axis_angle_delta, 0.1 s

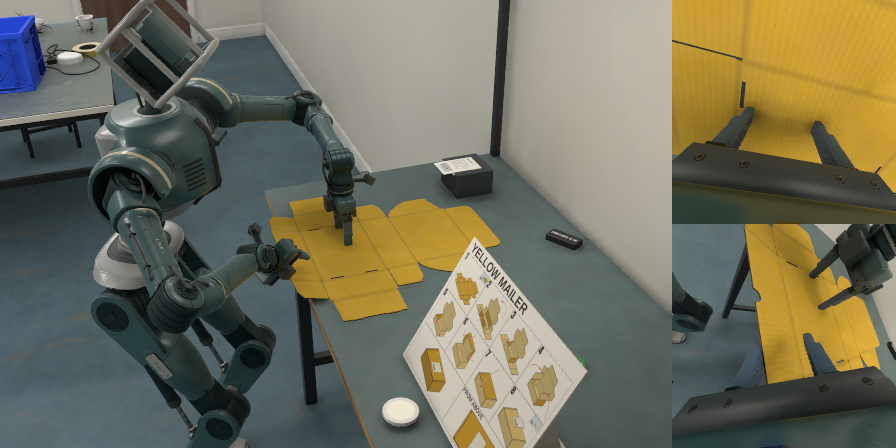R 336 -16 33, 24 78 -58, 65 31 69, 53. L 415 178 15, 1 0 -100, 45 -89 0, 81. Base. Camera 788 -1571 1090, -19 84 -51, 98 19 -4

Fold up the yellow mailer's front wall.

right position: 1.7 0.5 2.7; rotation: -0.68 0.69 -0.25 4.2; gripper: 5.2
left position: 0.0 0.0 -0.8; rotation: -0.98 -0.17 -0.07 0.6; gripper: 8.0
